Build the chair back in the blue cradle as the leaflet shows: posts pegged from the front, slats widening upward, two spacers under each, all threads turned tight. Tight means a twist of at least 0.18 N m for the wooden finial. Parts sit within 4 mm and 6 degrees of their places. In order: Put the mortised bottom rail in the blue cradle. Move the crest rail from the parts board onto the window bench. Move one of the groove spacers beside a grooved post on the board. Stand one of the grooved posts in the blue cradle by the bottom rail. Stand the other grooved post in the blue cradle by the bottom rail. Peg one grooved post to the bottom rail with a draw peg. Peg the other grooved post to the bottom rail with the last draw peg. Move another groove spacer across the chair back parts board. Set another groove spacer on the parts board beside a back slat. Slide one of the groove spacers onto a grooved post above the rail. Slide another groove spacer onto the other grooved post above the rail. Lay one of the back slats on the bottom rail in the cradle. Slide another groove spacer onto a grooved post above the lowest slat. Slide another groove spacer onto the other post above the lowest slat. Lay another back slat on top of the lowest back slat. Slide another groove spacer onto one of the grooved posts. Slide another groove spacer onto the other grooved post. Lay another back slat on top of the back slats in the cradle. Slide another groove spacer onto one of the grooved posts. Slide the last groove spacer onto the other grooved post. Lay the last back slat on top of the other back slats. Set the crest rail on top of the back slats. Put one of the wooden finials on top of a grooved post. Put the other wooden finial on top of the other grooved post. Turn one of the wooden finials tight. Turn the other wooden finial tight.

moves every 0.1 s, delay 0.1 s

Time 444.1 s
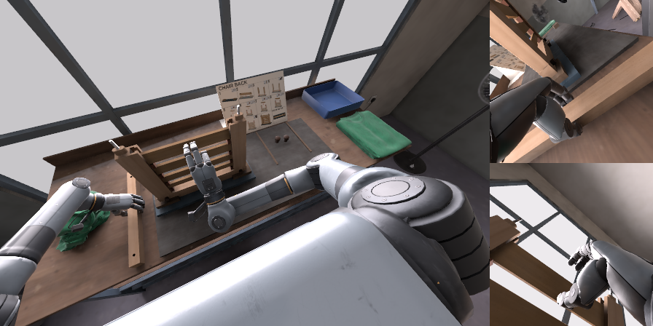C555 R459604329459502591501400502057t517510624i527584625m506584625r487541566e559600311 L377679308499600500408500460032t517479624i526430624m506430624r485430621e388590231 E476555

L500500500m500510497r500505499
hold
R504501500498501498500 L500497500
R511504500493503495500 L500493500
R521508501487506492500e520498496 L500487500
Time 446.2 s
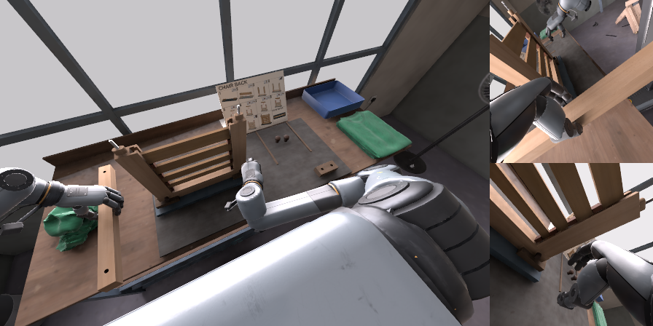C555 R510642333531587538476469592057t517510624i527584625m506584625r487541566e590595298 L389629290493599485414487451032t517479624i526430625m506430624r485430621e376559202 E476555

L517448486494492505500
L517447489494491505500
R500500500 L518446492494490506500
L518446496495489507500
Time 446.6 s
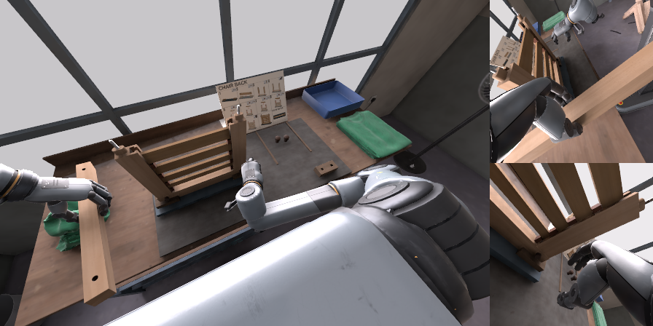C555 R509642333531587538476469592057t517510624i527584625m506584625r487541566e590596298 L396607283488596475422476443032t517478624i526430625m506430624r485430621e377541196 E476555

L518446500497487508500
L519447504498486508500
L520449509499484509500e495503513
L520452514500483509500e491511525
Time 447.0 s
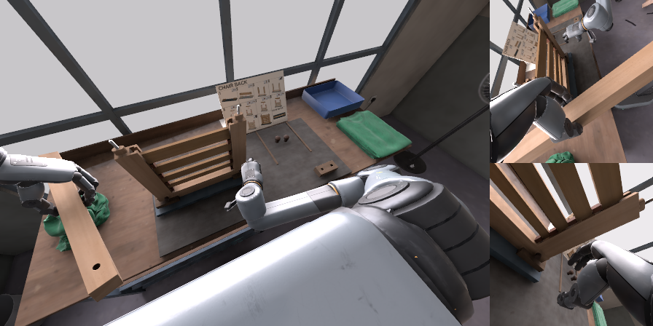C555 R509642333531587538476468592057t517510624i527584625m506584625r487541566e589596298 L404585282482593468437464431032t517478624i526430625m506430624r485430621e379532196 E476555

L520457519502483509500e489516535
L521462523504482508500
L522466527506481508500
L524471532508480507500
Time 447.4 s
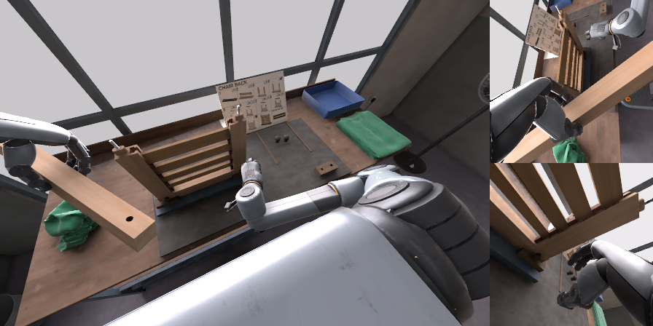C555 R509642333531587538476468592057t517510624i527584625m506584625r487541566e590596298 L413567290479591465462460417032t517478624i526430625m506430625r485430621e375537209 E476555

L526477536511480507500
L528484539513480505500
L529490541515480504500
L530497542516481502500
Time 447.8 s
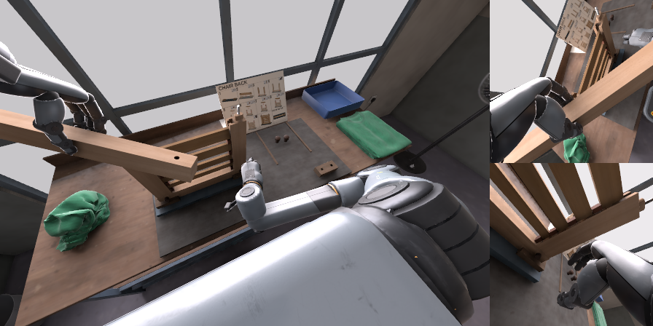C555 R509642333531587538476468592057t517510624i527584625m506584625r487541566e589596298 L423557305480594473493471405032t517478624i526430625m506430625r485430621e376539232 E476555

L531504541518482500500
L532510540519483498500
L532515538519485497500
L532520536518487496500
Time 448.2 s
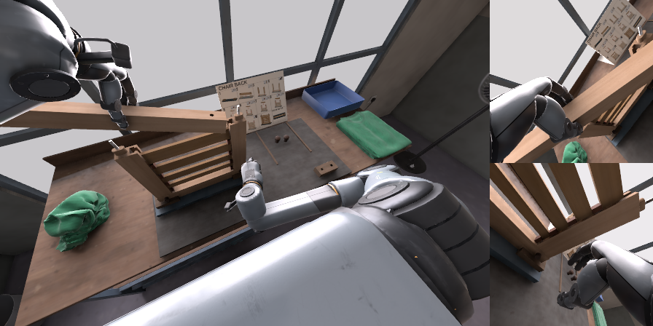C555 R509642332531587538476468592057t517510624i527584625m506584625r487541566e589596298 L436558323484598491520495402032t517478624i526430625m506430625r485430621e382540250 E476555

L532523533518488495500
L528522526516491495500
L521518519512494496500
L513512511507496497500e507508508
